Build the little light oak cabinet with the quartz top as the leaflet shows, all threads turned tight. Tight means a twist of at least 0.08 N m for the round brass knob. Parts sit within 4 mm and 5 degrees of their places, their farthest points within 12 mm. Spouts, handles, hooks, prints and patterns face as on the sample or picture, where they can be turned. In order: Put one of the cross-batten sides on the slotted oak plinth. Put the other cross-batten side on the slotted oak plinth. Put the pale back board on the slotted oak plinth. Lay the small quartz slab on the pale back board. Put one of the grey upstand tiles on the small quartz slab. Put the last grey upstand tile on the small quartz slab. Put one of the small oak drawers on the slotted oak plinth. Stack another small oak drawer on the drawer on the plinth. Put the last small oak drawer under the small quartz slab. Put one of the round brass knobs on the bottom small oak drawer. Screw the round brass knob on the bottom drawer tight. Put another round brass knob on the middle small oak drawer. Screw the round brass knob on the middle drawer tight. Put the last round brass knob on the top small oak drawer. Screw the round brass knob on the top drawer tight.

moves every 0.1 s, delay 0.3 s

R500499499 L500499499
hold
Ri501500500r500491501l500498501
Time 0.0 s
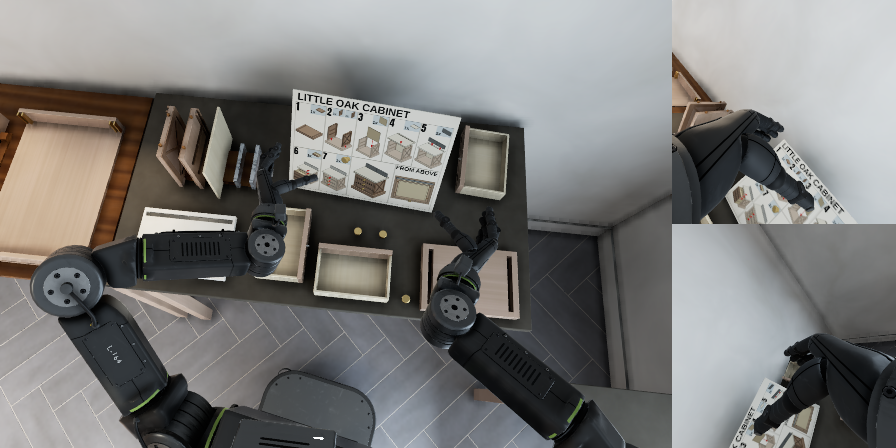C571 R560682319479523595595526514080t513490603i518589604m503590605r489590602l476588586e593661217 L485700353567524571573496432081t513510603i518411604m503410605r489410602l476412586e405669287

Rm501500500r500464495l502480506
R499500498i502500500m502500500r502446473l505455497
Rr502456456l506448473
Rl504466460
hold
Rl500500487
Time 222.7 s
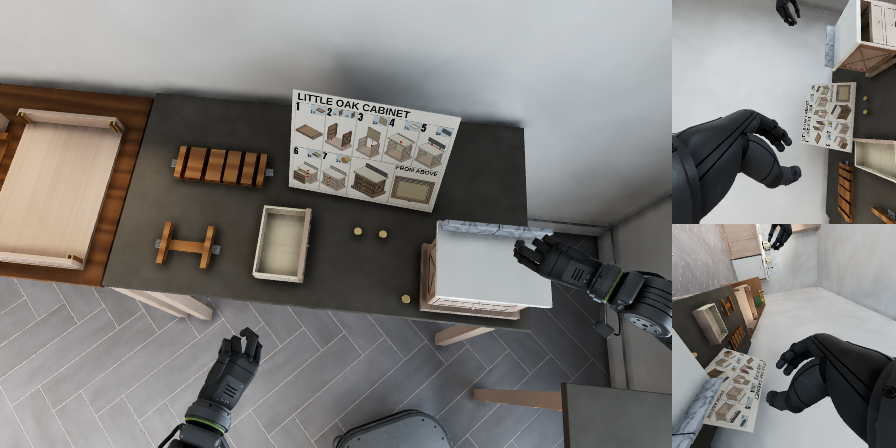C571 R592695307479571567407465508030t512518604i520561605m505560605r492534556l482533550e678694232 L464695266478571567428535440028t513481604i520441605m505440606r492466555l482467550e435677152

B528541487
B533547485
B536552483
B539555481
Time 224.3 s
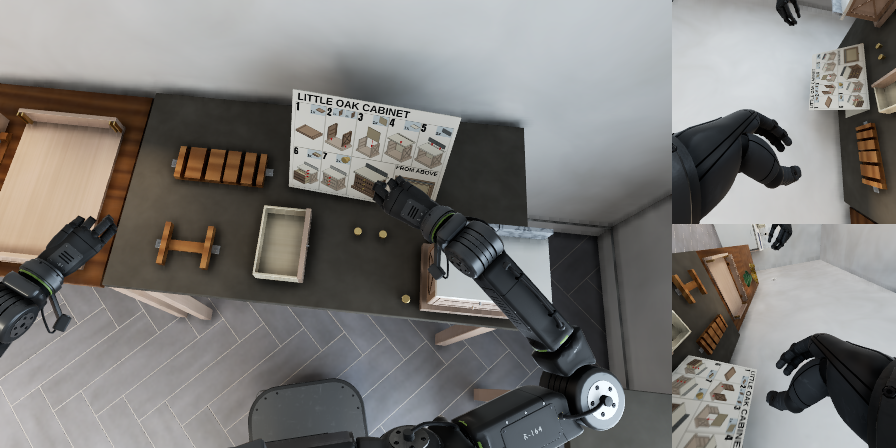C571 R530695335491571570409465524030t512518604i520561605m505560605r492534556l482533550e602694246 L396696318491571570419535453028t513481604i520441605m505440606r492466555l482467550e349677211

B507511497
hold
hold
hold
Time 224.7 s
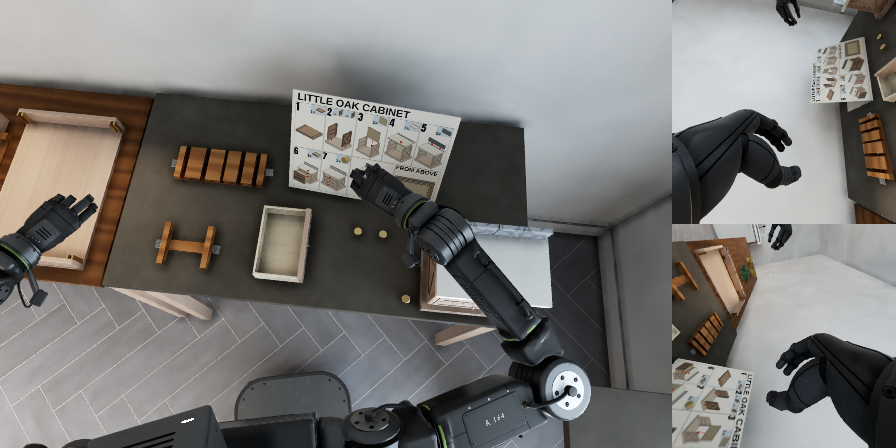C571 R521695341493571570410465527030t512518604i520561605m505560605r492534556l482533550e591694249 L387696327493571570418535456028t513481604i520441605m505440606r492466555l482467550e337677221

hold
hold
hold
hold
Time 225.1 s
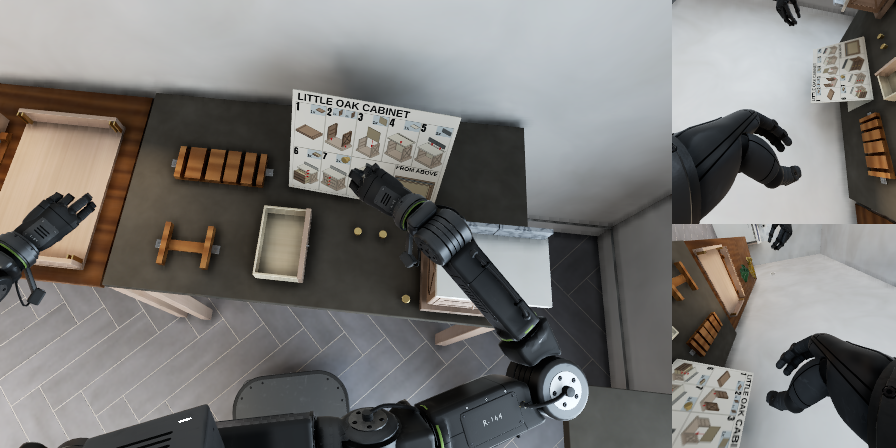C571 R521695340493571570410465527030t512518604i520561605m505560605r492534556l482533550e590694250 L387695327493571570418535456028t513481604i520441605m505440606r492466555l482467550e336677222

hold
hold
hold
hold
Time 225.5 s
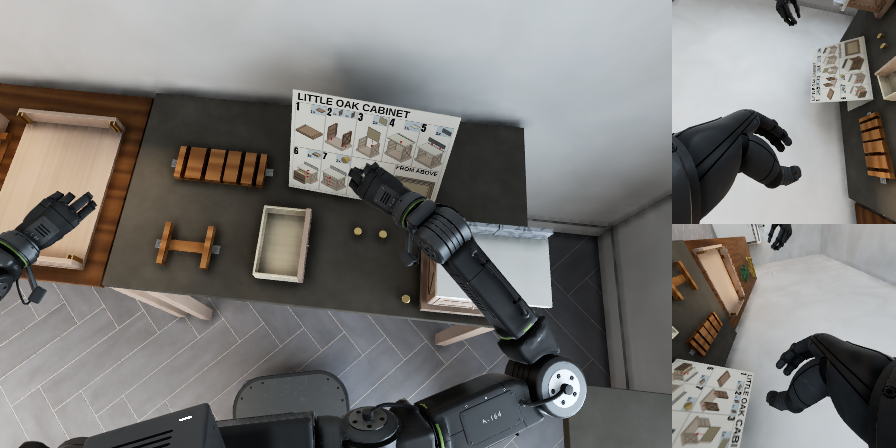C571 R521695341493571570410465527030t512518604i520561605m505560605r492534556l482533550e589694250 L387696328493571570418535456028t513481604i520441605m505440606r492466555l482467550e336677222

hold
R495511499498498500500
R491523499495497501500
R484540499491494502500
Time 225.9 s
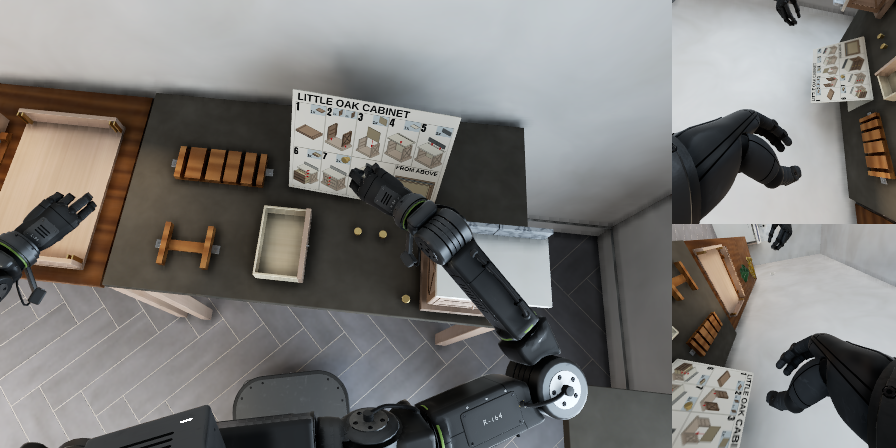C571 R521695341493571570410465527030t512518604i520561605m505560605r492534556l482533550e589694250 L387695327493571570418535456028t513481604i520441605m505440606r492466555l482467550e336677222

R480551499489493502500
R477559499487492502500
R476561499486492502500
R475562499486491503500
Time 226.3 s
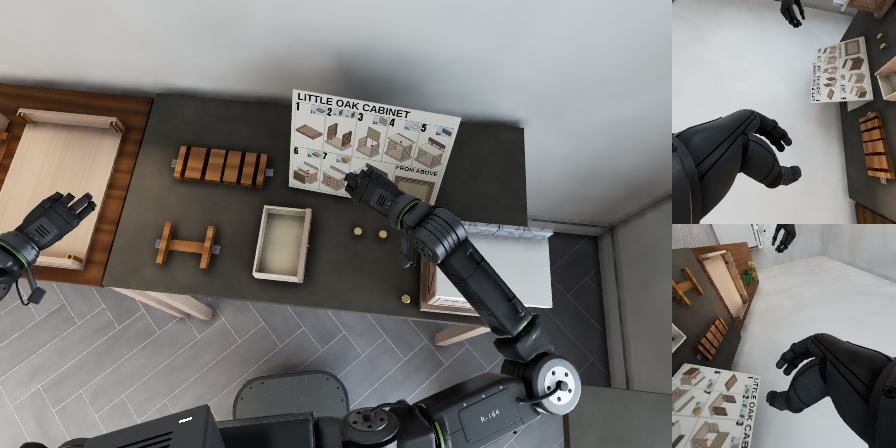C571 R518702341490574567410465526030t512518604i520561605m505560605r492534556l482533550e588698251 L387695327493571570418535456028t513481604i520441605m505440606r492466555l482467550e336677222

R475562499486491503500
R475562499486491503500
R475562499486491502500
R475562499486491502500
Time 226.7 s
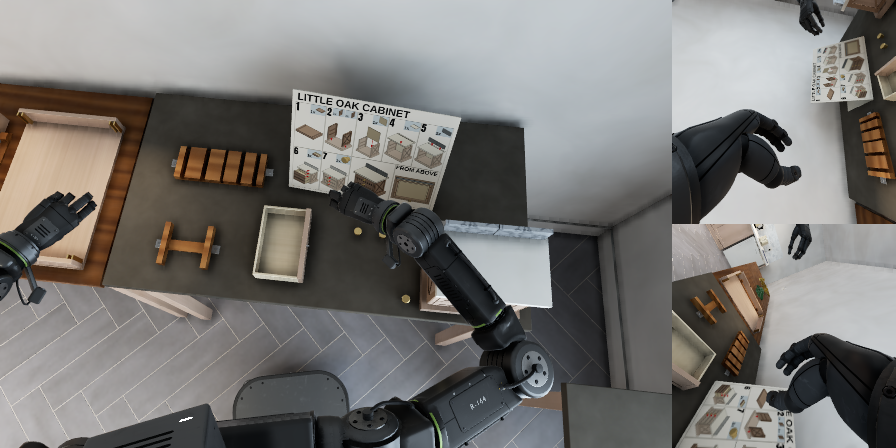C571 R510723341482583553408466522030t512518604i520561605m505560605r492534556l482533550e583709256 L387695327493571570418535456028t513481604i520441605m505440606r492466555l482467550e336677222

R475563499487491502500
R475563499487492503500
R475562499487492502500
R476561500486492502500
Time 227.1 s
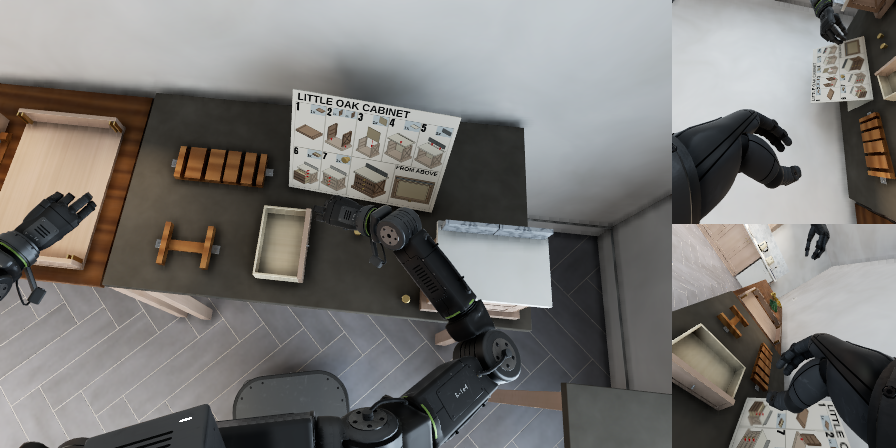C571 R501745340474590536407467517030t512518604i520561605m505560605r492534556l482533550e574720261 L387695327493571570418535456028t513481604i520441605m505440606r492466555l482467550e336677222

R477559500487492502500
R480551500489493502500
R484540499492494501500
R490524499495496500500
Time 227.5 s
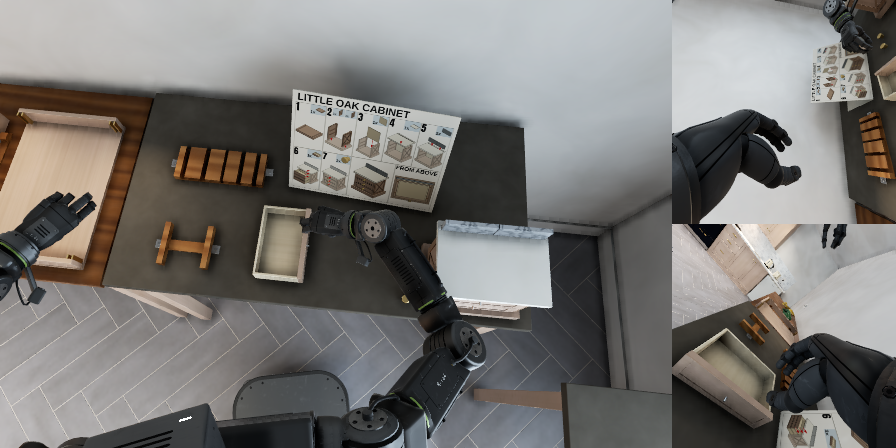C571 R492767340469593518407466513030t512518604i520561605m505560605r492534556l482533550e561730266 L387695327493571570418535456028t513481604i520441605m505440606r492466555l482467550e336677222

hold
R500502499
hold
hold
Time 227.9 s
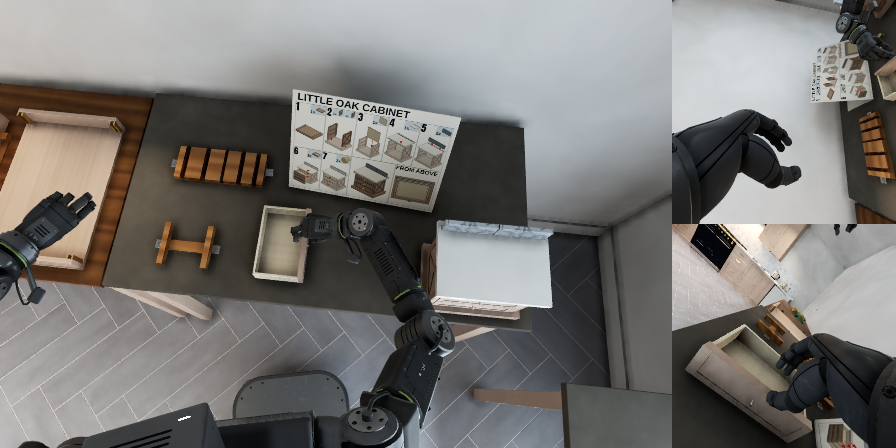C571 R486782340466594505407466510030t512518604i520561605m505560605r492534556l482533550e549735271 L387695327493571570418535456028t513481604i520441605m505440606r492466555l482467550e336677222

hold
hold
R501499500
R502499500
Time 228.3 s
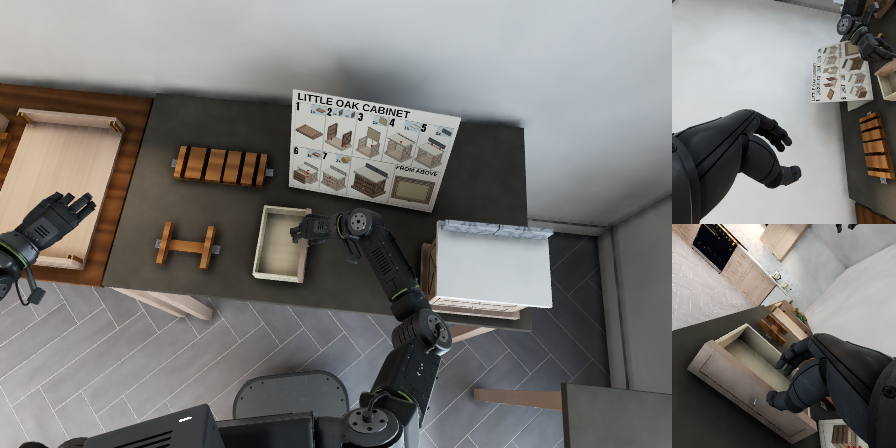C571 R485783340466594504406466510030t512518604i520561605m505560605r492534556l482533550e549735271 L387695327493571570418535456028t513481604i520441605m505440606r492466555l482467550e336677222

hold
R502500500
hold
hold
hold
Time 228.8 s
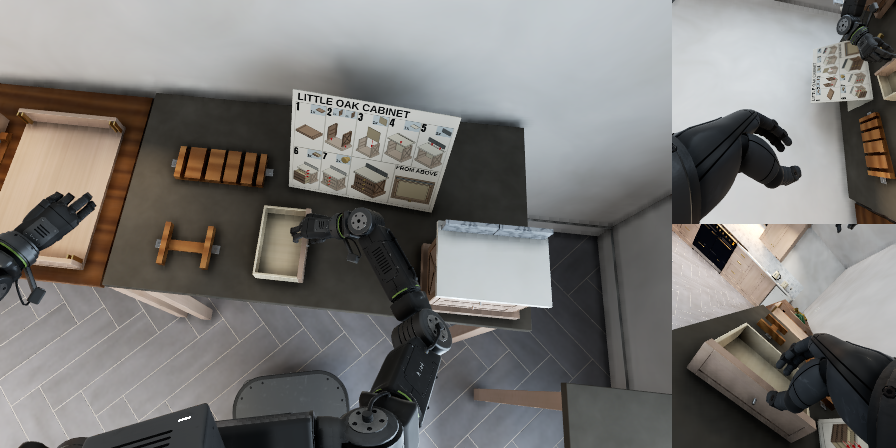C571 R486783340466594504406466510030t512518604i520561605m505560605r492534556l482533550e549735271 L387695327493571570418535456028t513481604i520441605m505440606r492466555l482467550e336677222

R499508498500501501500
R498517497
R497525497
R497524498
R498517499
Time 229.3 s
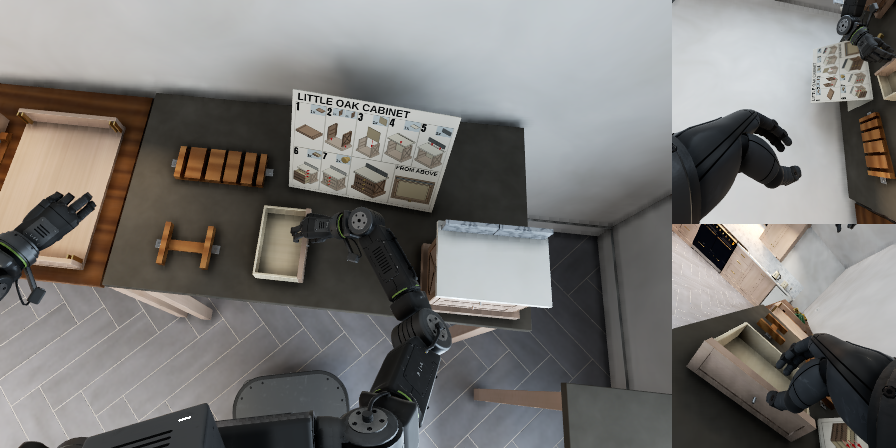C571 R486784340466594504407466510030t512518604i520561605m505560605r492534556l482533550e548735272 L387695327493571570418535456028t513481604i520441605m505440606r492466555l482467550e336677222

R500508499
R501502499
hold
hold
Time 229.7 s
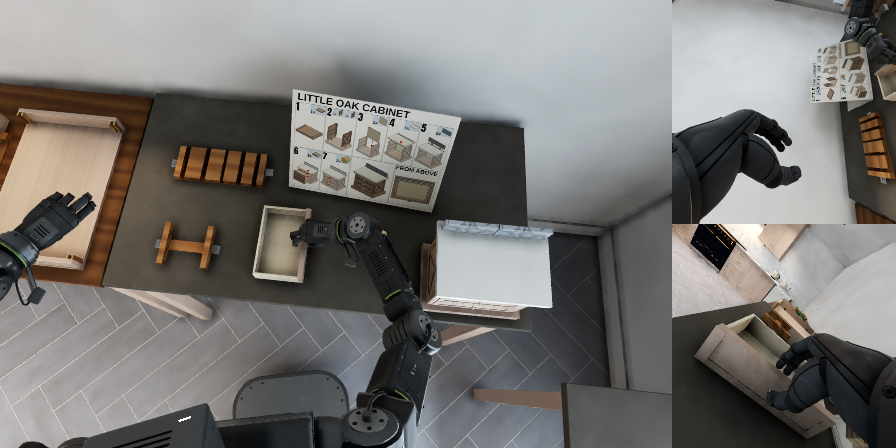C571 R485792340465594504407465511030t512518604i520561605m505560605r492534556l482533550e544737271 L387695327493571570418535456028t513481604i520441605m505440606r492466555l482467550e336677222

Rt500503500i500497500m500497500
Rt500505500i500495500m500495500
Ri500495500m500495500
Rt500499500i500494500m500495500
Rt500499500i500494500m500495500
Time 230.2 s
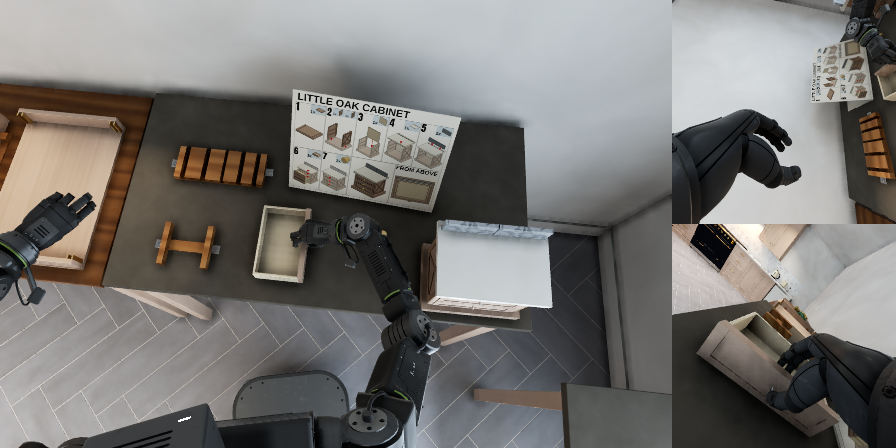C571 R485793340465594504407465511029t512518604i520560605m505560605r492534556l482533550e544737271 L387695327493571570418535456028t513481604i520441605m505440606r492466555l482467550e336677222

Ri499494500m500495500
Ri499494500m500495500
Ri500494500m500495500
Ri500499500m500494500
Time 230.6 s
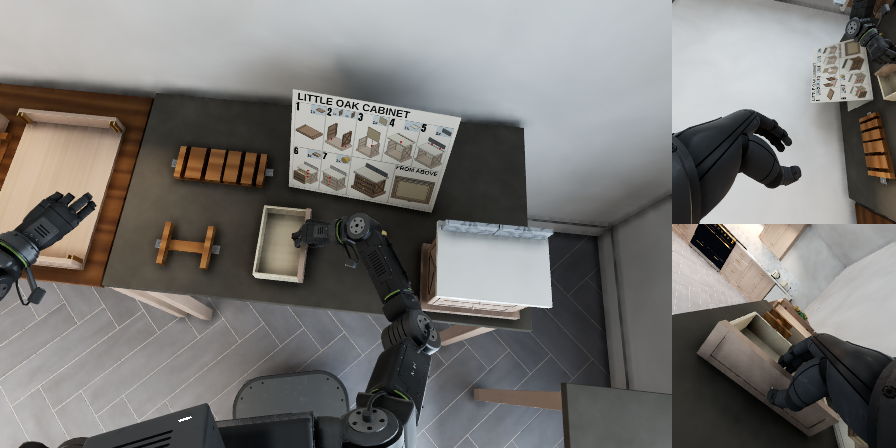C571 R485793340466594504407465511022t512520605i520554606m505554605r492534556l482533550e544737271 L387695327493571570418535456028t513481604i520441605m505440606r492466555l482467550e336677222

Rt501506499i500497499m500498499
Rt501512498i499496498m500497498r500500498l500500498
Rt501517496i498493497m500495496l501500498
R501498499r500500497
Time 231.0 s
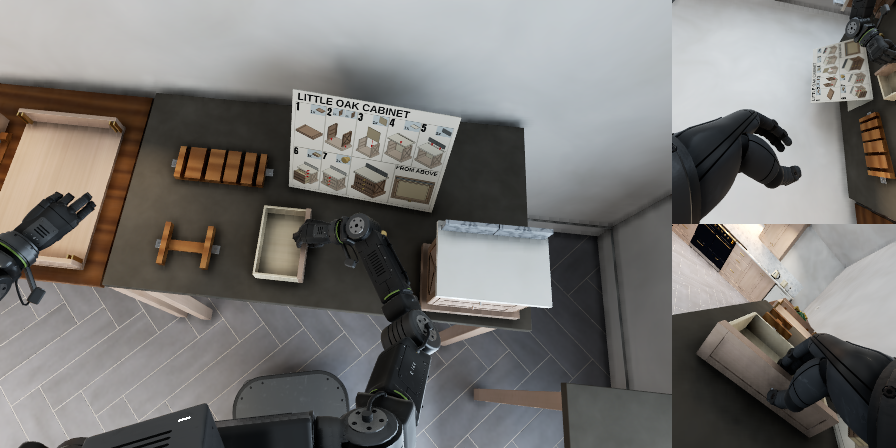C571 R485793340466594504407465511017t512519605i520549606m505549606r492534556l482533550e544737271 L387695327493571570418535456028t513481604i520441605m505440606r492466555l482467550e336677222

R500489499t501513496i498491497m499492496l501501498
R501478496r500500498
R503471483500502501500r500500498l500500498e529495486
R507471466500503501500
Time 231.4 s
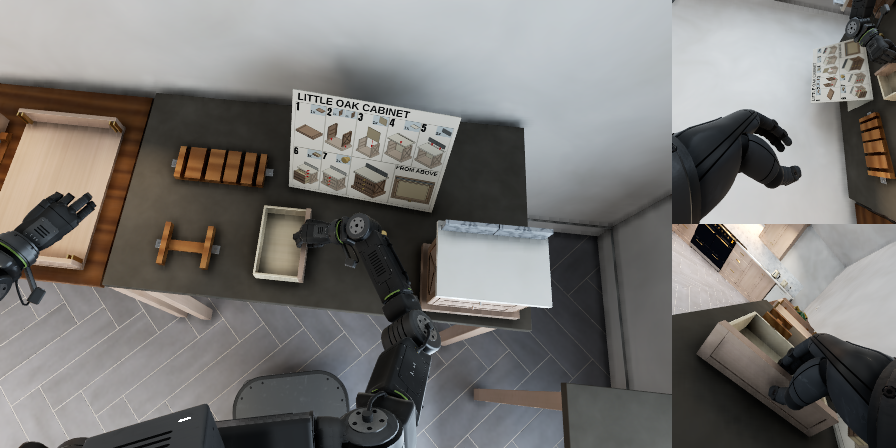C571 R485793340466594504407466511012t513524604i519549605m505549605r492534554l482533548e544737271 L387695327493571570418535456028t513481604i520441605m505440606r492466555l482467550e336677222

R510477449500505501500t503514496m500493497r500500498l500500498
R511483439500505501500
R511487435500506501500
R510488434500506502500r500500498l500501498
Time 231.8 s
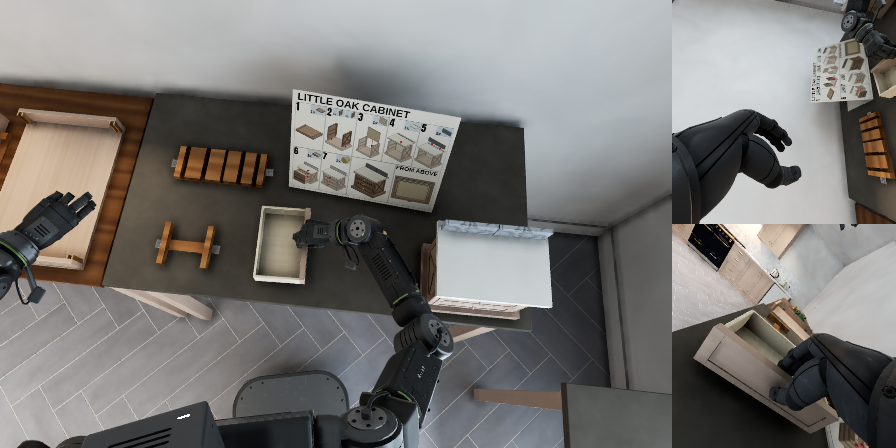C571 R485785336466594505407466513011t512523604i519547605m504548605r492534551l482533546e552736267 L387696328493571570418535456028t513481604i520441605m505440606r492466555l482467550e336677222

R510488435500506502500
R510489437500505502500
R509491446500504501500
R507493457500503501500i499494498r500501499
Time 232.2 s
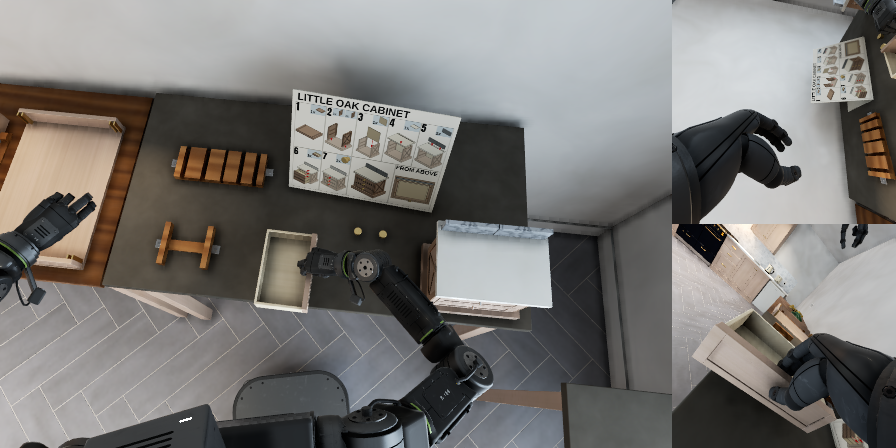C571 R489780315467594508408466519011t512523604i519547605m505548605r492534550l482534544e568733251 L387695327493571570418535456028t513481604i520441605m505440606r492466555l482467550e336677222

R504495474499502501500
R502497487
hold
hold
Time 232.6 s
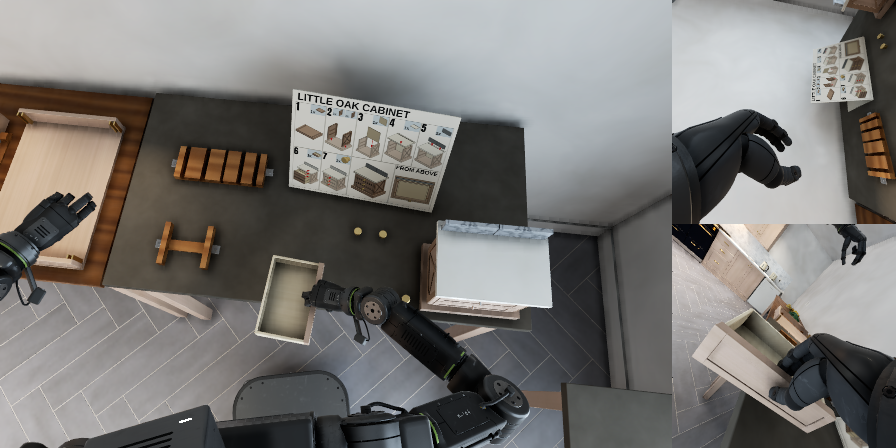C571 R492777297466594510409465524011t512523604i519547605m505548605r492534548l482535543e579725238 L387695327493571570418535456028t513481604i520441605m505440606r492466555l482467550e336677222

Rt503515496r499501499
hold
hold
hold
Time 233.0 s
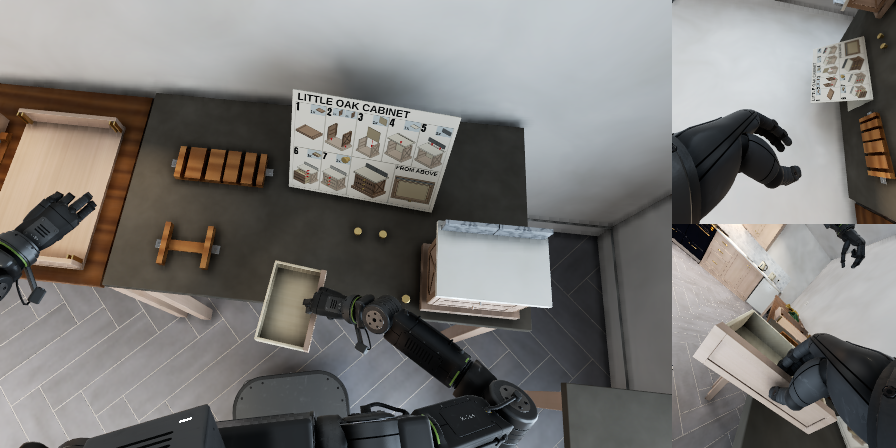C571 R493776293466594509410465525011t512523604i519547605m505548605r492535548l482535543e581723236 L387695328493571570418535456028t513481604i520441605m505440606r492466555l482467550e336677222

R500500498
hold
hold
R500499499
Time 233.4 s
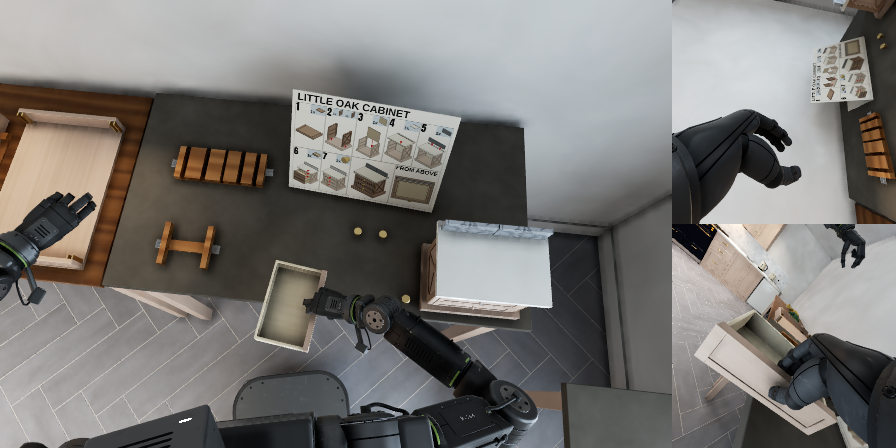C571 R493776293466594509410465525011t513524604i519547606m505548605r491536547l482535543e581723236 L387695327493571570418535456028t513481604i520441605m505440606r492466555l482467550e336677222

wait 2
B500500497
R500498499501500501500 B500499490
B500497479
B500495467
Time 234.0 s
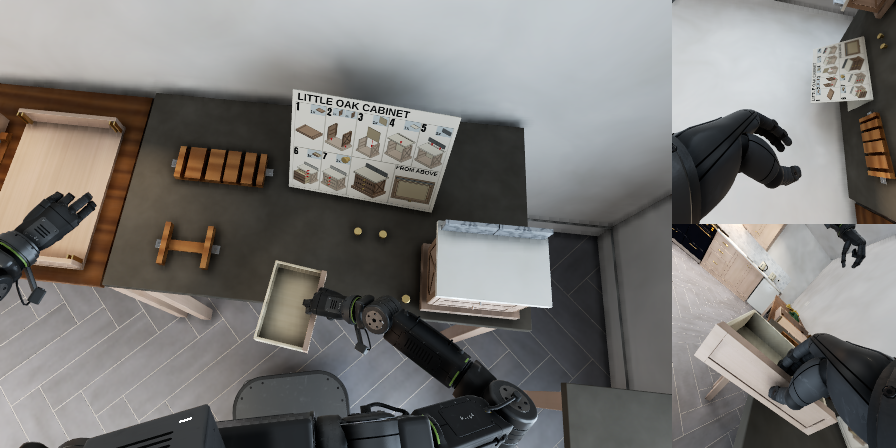C571 R492777293466594509410465525011t513524604i519547606m505548605r491536547l482535543e581723236 L387695327493571570418535456028t513481604i520441605m505440606r492466555l482467550e336677222

B500494456
B500493446
B500492437
B500491429
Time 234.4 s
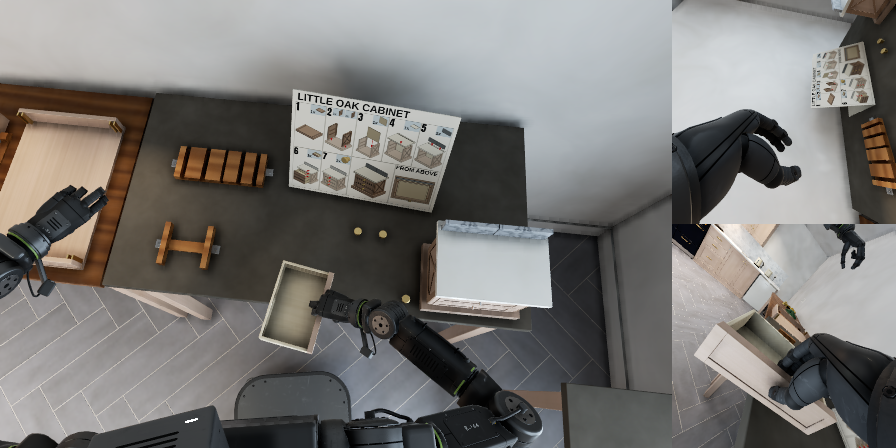C571 R498776291466593512411464530011t513524604i519547606m505548605r491536547l482535543e583723230 L394695331497571570415536460028t513481604i520441605m505440606r492466555l482467550e338677229

B500490424
B500490420
B500490417
B500489416
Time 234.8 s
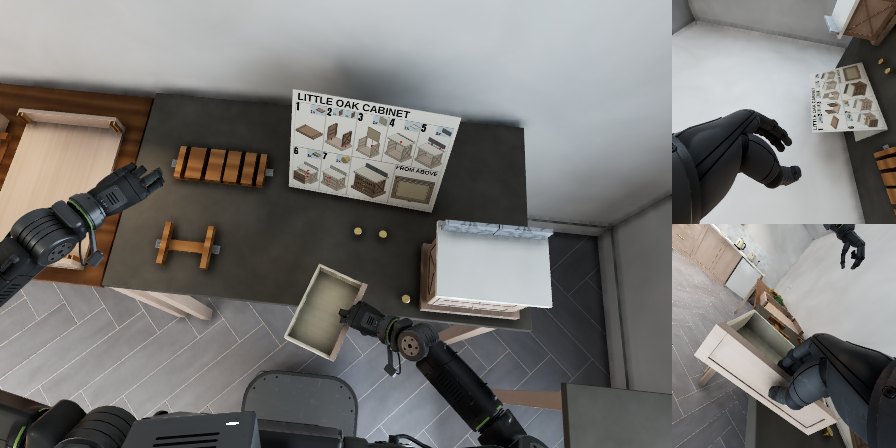C571 R516776285469593517418464545011t513524604i519547606m505548605r491536547l482535543e589723210 L421695342509571570410535475028t513481604i520441605m505440606r492466555l482467550e347677251

B500489417
B500490420
B500491424
R499499499 B501491430
